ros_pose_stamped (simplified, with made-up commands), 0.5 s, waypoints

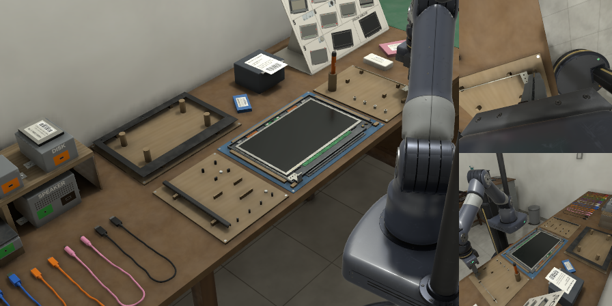R 299 -518 844, 0 0 -100, -99 15 0, 2. Camera -263 1010 1816, 51 -61 -60, -80 -60 -7
pose: {position: {x: 0.2991, y: -0.5184, z: 0.8438}, orientation: {x: 0.650, y: -0.760, z: 0.000, w: 0.000}}
gripper: {position: 0.0019}

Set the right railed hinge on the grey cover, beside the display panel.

pose: {position: {x: 0.2908, y: -0.4931, z: 0.8601}, orientation: {x: 0.650, y: -0.760, z: 0.000, w: 0.001}}
gripper: {position: 0.0029}
